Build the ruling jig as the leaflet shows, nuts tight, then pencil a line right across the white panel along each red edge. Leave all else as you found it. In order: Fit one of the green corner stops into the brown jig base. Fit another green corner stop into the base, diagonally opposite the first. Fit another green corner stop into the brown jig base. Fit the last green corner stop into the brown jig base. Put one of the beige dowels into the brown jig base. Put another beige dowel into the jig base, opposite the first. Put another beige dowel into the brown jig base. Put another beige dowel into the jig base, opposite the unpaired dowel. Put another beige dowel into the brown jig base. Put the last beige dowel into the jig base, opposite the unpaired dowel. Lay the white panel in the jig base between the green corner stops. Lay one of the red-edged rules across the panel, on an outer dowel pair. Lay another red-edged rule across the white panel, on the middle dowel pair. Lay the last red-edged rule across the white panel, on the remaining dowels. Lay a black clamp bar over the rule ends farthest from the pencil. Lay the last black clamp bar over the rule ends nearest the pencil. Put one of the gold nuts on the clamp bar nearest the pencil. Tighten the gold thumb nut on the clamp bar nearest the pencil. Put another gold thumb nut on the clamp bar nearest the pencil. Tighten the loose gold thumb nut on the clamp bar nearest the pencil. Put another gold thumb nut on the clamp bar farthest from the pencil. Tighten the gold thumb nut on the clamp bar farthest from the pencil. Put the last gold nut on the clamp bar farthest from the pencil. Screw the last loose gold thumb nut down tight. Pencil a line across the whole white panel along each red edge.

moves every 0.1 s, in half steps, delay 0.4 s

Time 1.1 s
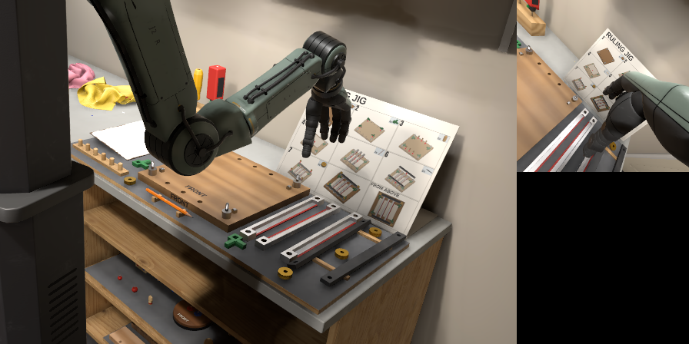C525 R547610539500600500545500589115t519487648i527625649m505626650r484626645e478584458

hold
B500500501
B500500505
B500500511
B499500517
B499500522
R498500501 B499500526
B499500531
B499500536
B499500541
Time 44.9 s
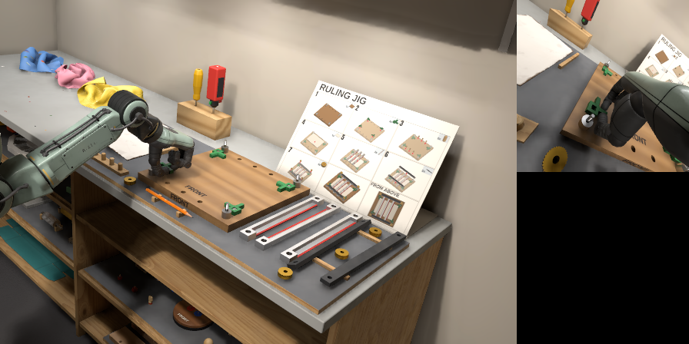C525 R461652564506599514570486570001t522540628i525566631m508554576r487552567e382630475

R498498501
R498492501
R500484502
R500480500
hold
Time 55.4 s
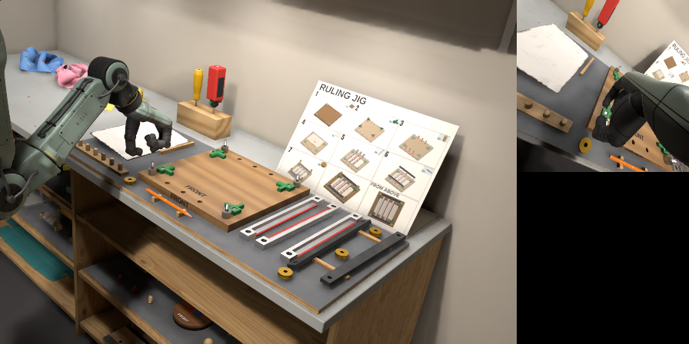C525 R444641566500600500569500572014t522533632i523581635m508552593r487548579e386630480

Rt497493498i502504499m501518500
Ri502502500
Rt500499500
Rm500501500
hold
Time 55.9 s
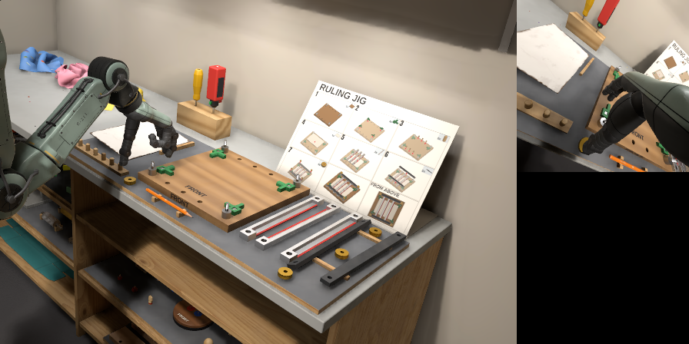C525 R444641566500600500569500572114t520489648i530624649m508620650r487548579e386630481

R496494501500494500500t500509501i500494501m500496500
R489484501500482500500t500512501i500490501m500492500
R481482501502470499500t500514500i500489500m500489500
R472488503502458499500t500511500i500490500m500489500
R466496504502450499500t500511500i500490500m500489500
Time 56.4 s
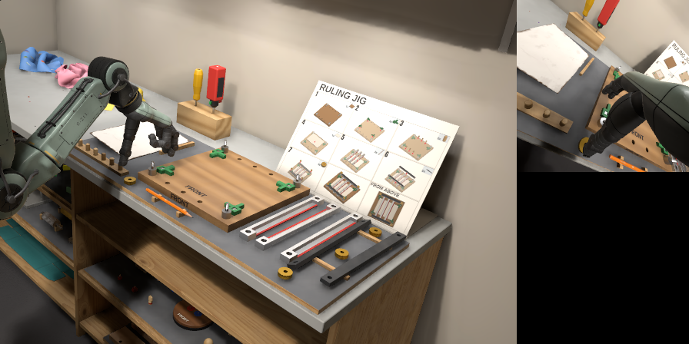C525 R444641566500600500569500572115t520487648i531625649m508625650r487548579e386630480

R464500503504448499500t500511500i500490500m500490500
R467504502504448501500t500511500i500489500m500489500
R466504504502448500500t500511500i500489500m500489500
R470506505502452500500t500511500i500489500m500489500
R477506502503460503500t500509500i500489500m500489500
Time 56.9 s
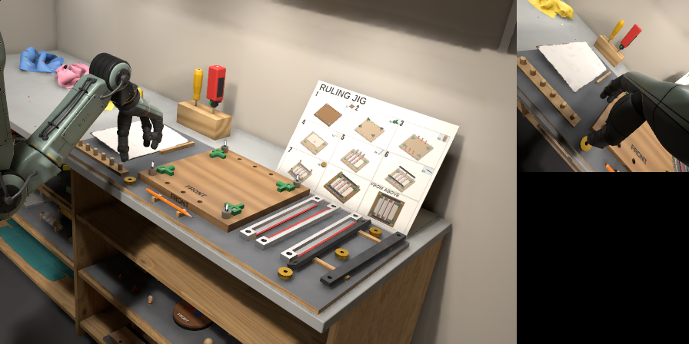C525 R437638567502600502539498592082t520507649i531607650m508609650r487548579e386630480

R483504502503474503500t500508500i500489500m500489500
Rt500508500i500493500m500489500
R498500500500498500500t500507500i500495500m500495500
Rt500502500i500496500m500495500
Rt500498500i500499500m501500500
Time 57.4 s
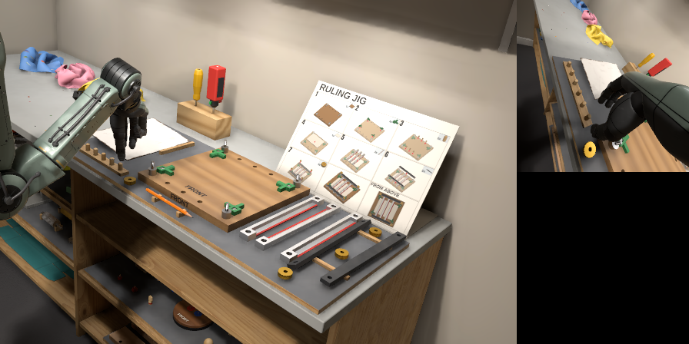C525 R429639568500600505499495600051t520522649i531592650m508593650r487548579e387630481

Rt500502499i500497499m500497499r500500499
R500508500t500502500i500497500m500498500r500500501
R496518501t500504500i500495500m500496500
R492524500m500496501r500500501
R494522499t500503500i500495500m500496500
R496524499t500503500i500495500m500495500
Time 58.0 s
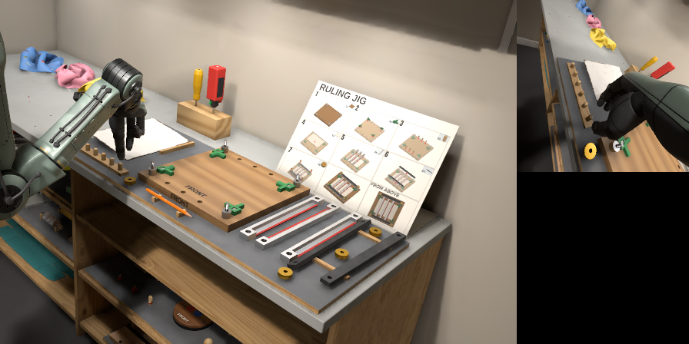C525 R428640568500600506494494600035t520529648i531582650m508583649r487548579e387630481

R496526501t499504500i500495500m500495500
R496524499i500495500m500495500
R498518500500500500500t500504500i500495500m500495500
R500512500t500504500i500495500m500495500
Rt500504500i500495500m500495500
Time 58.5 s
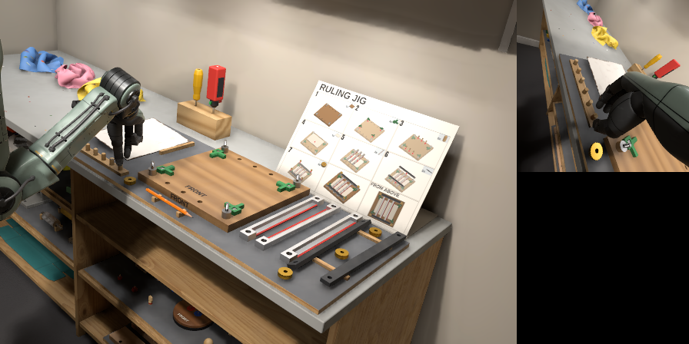C525 R427645568500600505494495600023t520534648i531575650m508577650r487548580e384630478

Rt500504500i500494500m500495500
Rt500504500i500494500m500495500
Rt500504500m500495500
Rt500501499i499498499m500499499
Rt500505498i499497498m500499498r500500498
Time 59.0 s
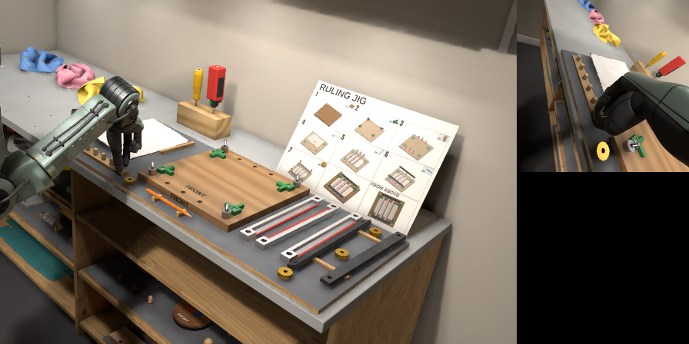C525 R427650568500600505494495600009t520539648i531567650m508569650r487548580e383630476

Rt501509497i499496498m500497498r500500496
Rt501510497
Rr500500496
R500494500t501508498i498495498m499495498r500500497
R500480500t501507498r500500497
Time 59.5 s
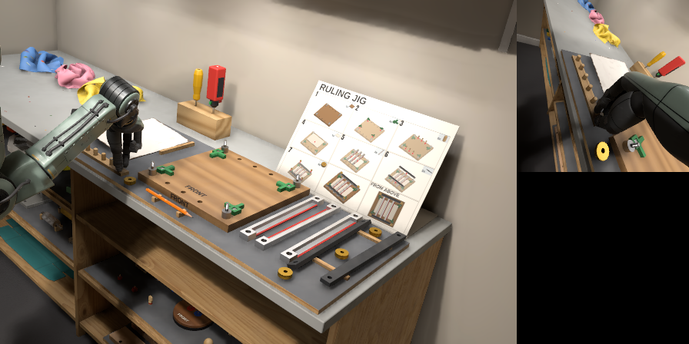C525 R427650568500600505494495600003t519542648i531563650m508565650r487548580e383630476

R518466502500504500500r500500497
R554456507500508500500
R588452512500512500500t501508498m500497498r500501497
R608456514498516501500
R620464515498518500500r500501497
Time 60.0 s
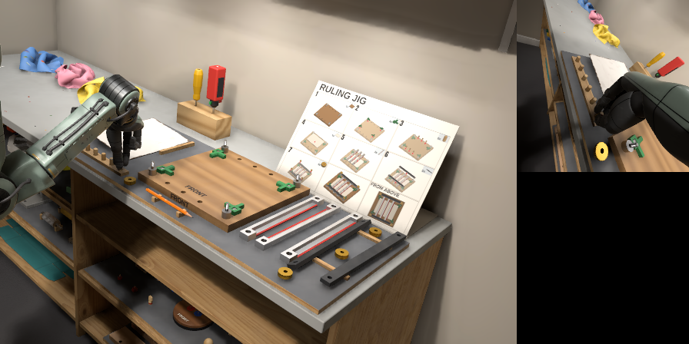C525 R427648568500600505494495600001t520544648i531563650m508564649r487548574e383630476

R624476516500518498500
R624486516500520500500r500501498
R626496517498520500500
R628502517499520498500r500502499
R626508517501520496500
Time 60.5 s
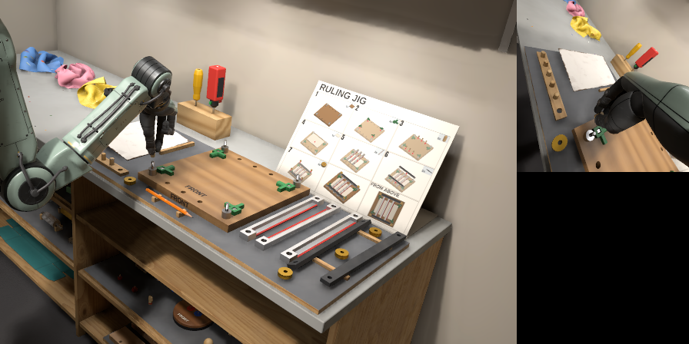C525 R447637571500600505505495600001t519544648i530563650m508564649r487549570e399628491

R626512517501520496500
R626514517500520498500
R626518517500520498500
R623522518501520496500
R612524515501518496500
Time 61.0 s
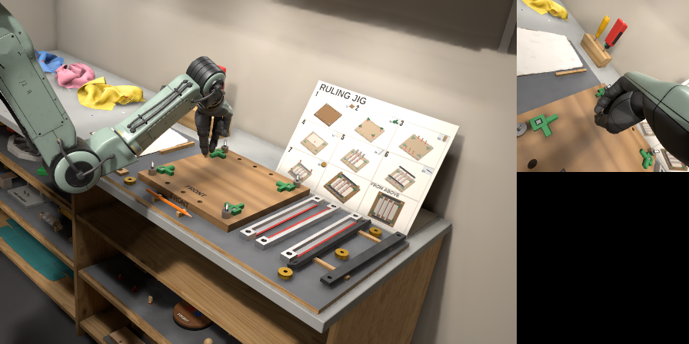C525 R485635576500600505524496597001t519544648i530563650m508564649r487551567e420621501

R588526512501514496500
R556522508501510496500
R524512504
hold
hold
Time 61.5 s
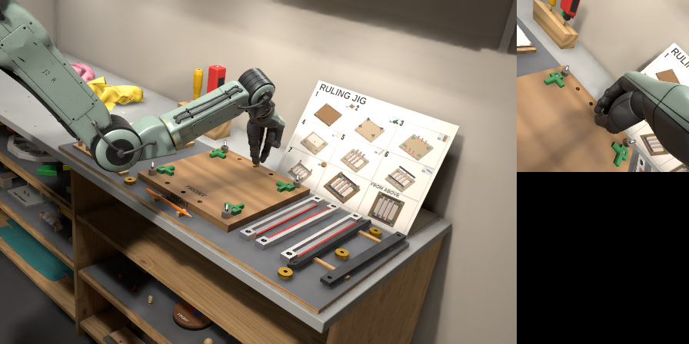C525 R519640580500600504541496591001t519544648i530563650m508564649r487552567e439609508

hold
R500502502500500498500
R500502500
R498506500
R498510500
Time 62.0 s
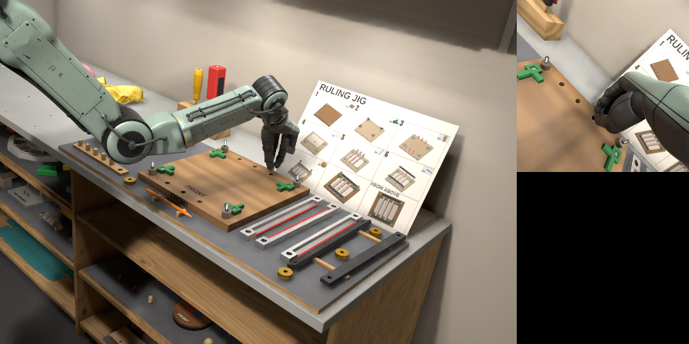C525 R526643581502600504545495589001t520544648i530563650m508564649r487552567e442606509

R500512500
R500508500
R500506500
R500506500
hold
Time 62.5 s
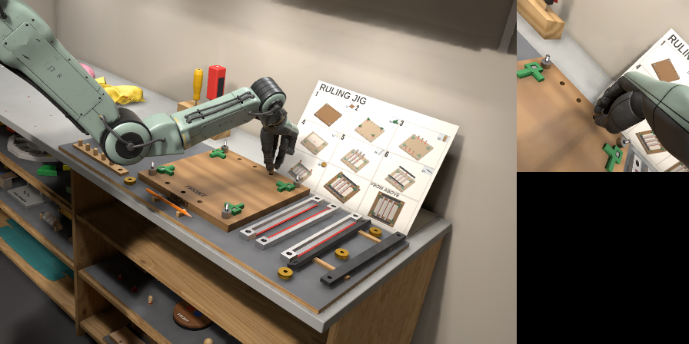C525 R526644581502600505545495589001t520544648i530563650m508564649r487552567e442607509

hold
R500500500t500507498
hold
Rt500506498i499496499m500497499
R500502500t500502500i500499500m500499500
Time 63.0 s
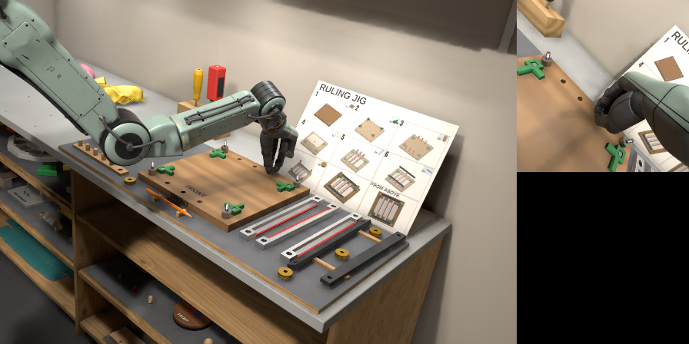C525 R526646581502600505545495589001t520544648i530563650m508564649r487552567e441607509

R500506500t501500500i500501500m500501500
R500506500t500499500
Ri500501500
Rt500499500i500501500m500501500
Rt500497500i500503500m500504500
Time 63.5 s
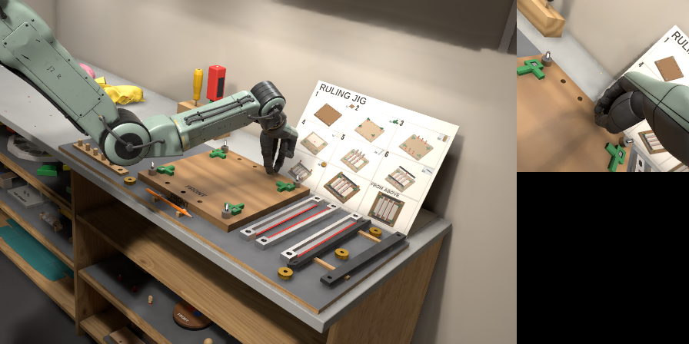C525 R526647581502600505545495589001t519544648i531563650m508565650r487552567e441607509

R500498500t500493500i501511500m500510500r500499503
Rt500490500i500515499m500514500r500499506
R500496500t500489500i500513499m500512500r500499506
R500494500t500493500i499507500r500499507
R500484500t500498500r500499506
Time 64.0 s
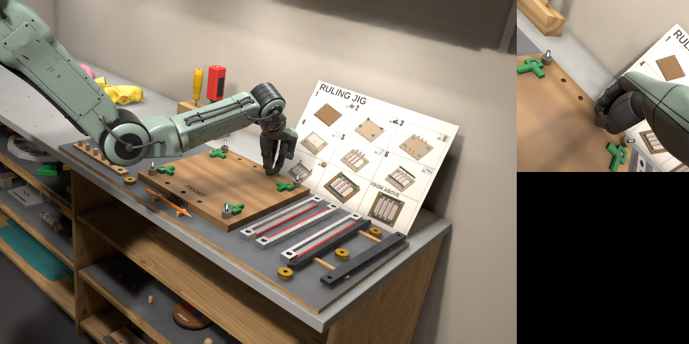C525 R526647581502600505545495589006t519541648i531566650m508567649r487552567e441607509

R492474498r500498505
R460472496500502500500
R423476495500504500500
R399478493500506500500
R386482492500508502500
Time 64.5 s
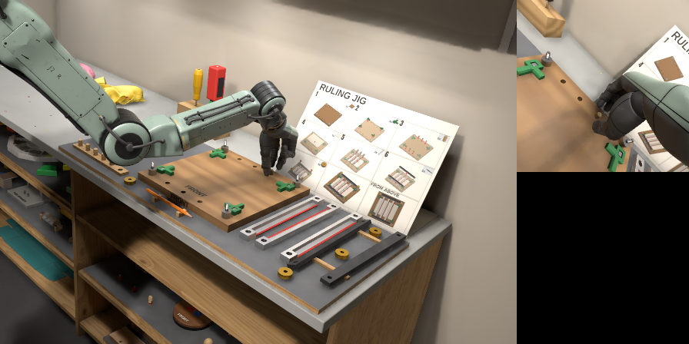C525 R526646581502600505545495589032t519530648i531581650m508581649r487550576e441607509

R381486491500508502500
R374490491498508501500
R370492490498510501500
R366494491500510502500
R366498491499508504500
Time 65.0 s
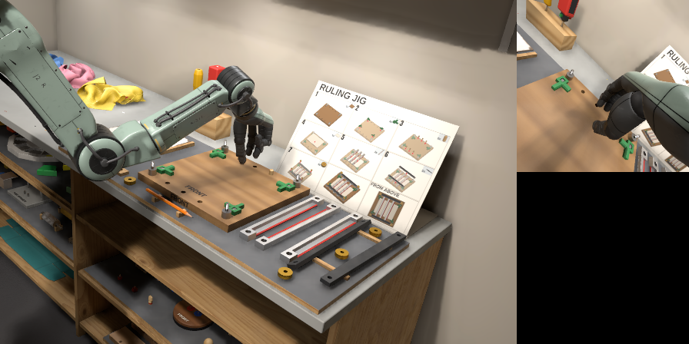C525 R509639579504600505548494587032t519530648i530581650m508582649r487548579e427617505

R369502490499508504500
R370504490500508502500
R370506490498508501500
R374510491500508502500
R383512491500508502500
